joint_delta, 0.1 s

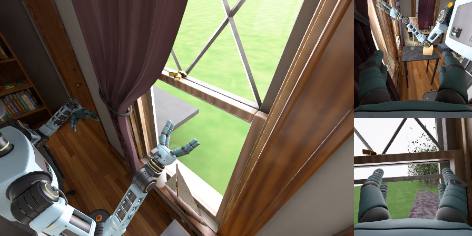R joints 11 29 23 119 -141 16 -92, 554 -424 1338, 85 -4 52, -2 -100 -6, 112, tips 19 -66 131, 19 66 131, -19 66 131, -19 -66 131. L joints 5 37 11 117 -53 89 -149, 362 159 1162, -10 -99 -7, -99 11 -3, 112, tips 19 66 131, 19 -66 131, -19 -66 131, -19 66 131. Torso joints 755. Camera 219 -723 1788, 55 54 -64, 70 -72 0

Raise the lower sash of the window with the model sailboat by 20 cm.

R579543382357509284474500r500500500
